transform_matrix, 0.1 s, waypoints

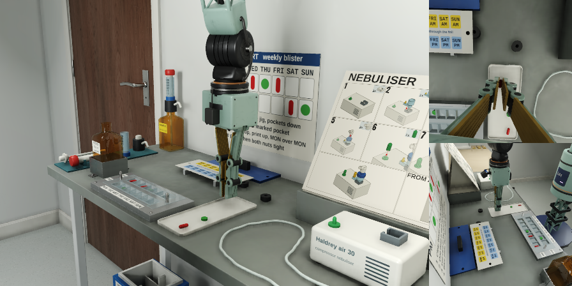R 722 187 48, 0 1 -100, -11 -99 -1, 8. Camera 49 -508 408, 65 72 -24, 74 -67 0
matrix: 0.994 -0.110 0.005 0.722 -0.110 -0.994 0.006 0.187 0.004 -0.007 -1.000 0.048; gripper: 0.008

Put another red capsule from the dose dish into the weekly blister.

matrix: 0.990 -0.144 0.008 0.705 -0.144 -0.990 0.003 0.218 0.007 -0.004 -1.000 0.050
